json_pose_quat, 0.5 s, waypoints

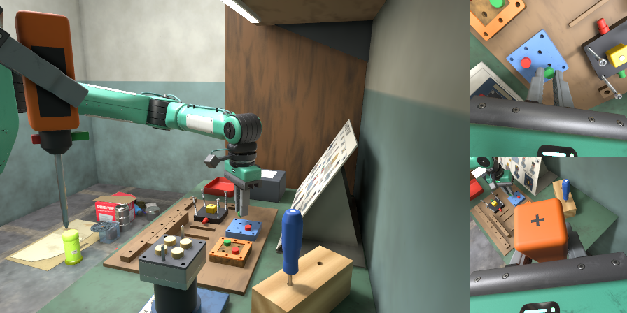R 537 -241 374, 59 52 -62, 66 -75 0, 42. L 693 181 64, 0 1 -100, -54 84 1, 14. Base. Camera 736 -549 387, -8 97 -24, 100 8 1
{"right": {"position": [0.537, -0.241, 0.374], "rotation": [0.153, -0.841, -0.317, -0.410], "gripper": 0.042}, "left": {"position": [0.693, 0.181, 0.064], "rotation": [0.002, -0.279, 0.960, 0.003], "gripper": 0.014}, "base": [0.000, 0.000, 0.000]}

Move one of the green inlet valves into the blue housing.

{"right": {"position": [0.536, -0.241, 0.375], "gripper": 0.032}, "left": {"position": [0.692, 0.181, 0.043], "gripper": 0.000}}
